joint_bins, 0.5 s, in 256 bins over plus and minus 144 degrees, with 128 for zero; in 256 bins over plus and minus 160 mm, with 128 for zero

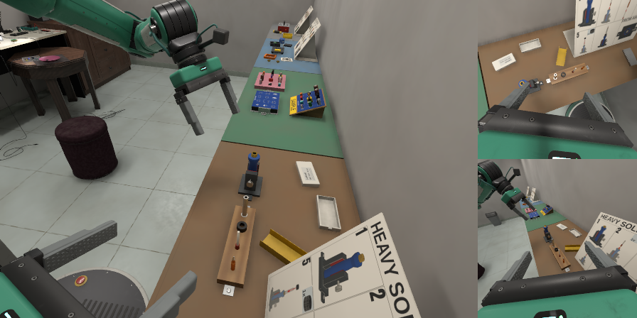R joints 1 7 1 128 -113 79 -46, 484 -97 316, 40 86 -30, 91 -41 5, 110. L joints 25 59 -30 133 -127 80 21, 496 260 295, 46 -23 -85, -52 -85 -5, 110. Torso joints 800. Camera 591 -228 564, -7 79 -61, 99 13 5

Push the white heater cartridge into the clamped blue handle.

128 128 128 128 128 128 128 255 142 123 105 123 122 123 146 255 127
